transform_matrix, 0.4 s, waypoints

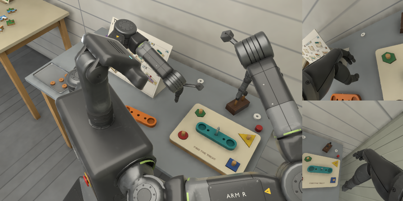R 456 -113 458, 0 0 -100, 100 0 0, 96, tips 15 -12 123, 21 106 124, 4 106 125, -13 107 122, -28 104 102. L 425 198 138, 0 0 -100, -69 -72 0, 39, tips 15 -20 124, 24 -73 125, 6 -74 125, -10 -40 66, -21 -39 59. Base. Camera -97 -394 1010, 35 55 -76, 85 -53 1
right matrix: 0.001 1.000 -0.001 0.456 1.000 -0.001 0.004 -0.113 0.004 -0.001 -1.000 0.458; gripper: 0.096; thumb: 0.015 -0.012 0.123; index: 0.021 0.106 0.124; middle: 0.004 0.106 0.125; ring: -0.013 0.107 0.122; little: -0.028 0.104 0.102
left matrix: 0.723 -0.690 -0.002 0.425 -0.690 -0.723 -0.003 0.198 0.001 0.003 -1.000 0.138; gripper: 0.039; thumb: 0.015 -0.020 0.124; index: 0.024 -0.073 0.125; middle: 0.006 -0.074 0.125; ring: -0.010 -0.040 0.066; little: -0.021 -0.039 0.059
base: 0.000 0.000 0.000

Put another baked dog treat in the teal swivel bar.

right matrix: 0.001 1.000 0.001 0.456 1.000 -0.001 0.004 -0.112 0.004 0.001 -1.000 0.459
left matrix: 0.893 -0.450 0.001 0.371 -0.450 -0.893 0.000 0.345 0.001 -0.001 -1.000 0.124; thumb: 0.015 -0.019 0.124; index: 0.024 -0.074 0.125; ring: -0.010 -0.040 0.065
